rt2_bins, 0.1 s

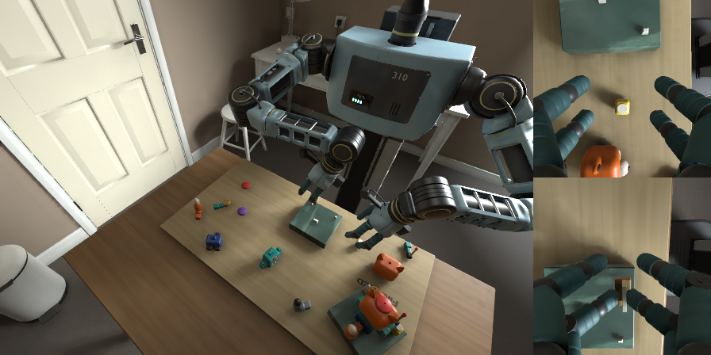R 333 -58 93, -1 -30 -95, -100 0 0, 25, tips 19 -21 131, 19 21 131, -19 9 127, -19 -9 127. L 369 117 84, -3 -40 -92, -100 7 0, 56, tips 19 36 131, 19 -36 131, -19 -36 131, -19 36 131. Base. Camera 814 119 650, -58 -41 -71, -58 81 1

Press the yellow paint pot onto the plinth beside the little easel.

0 129 128 129 128 128 126 197 128 128 128 128 128 128 128 128 128 128 128 128 128 128 128 128 128 128 126 128 128 128 128 128 128 128 128 128 128 128 128 128 128 128
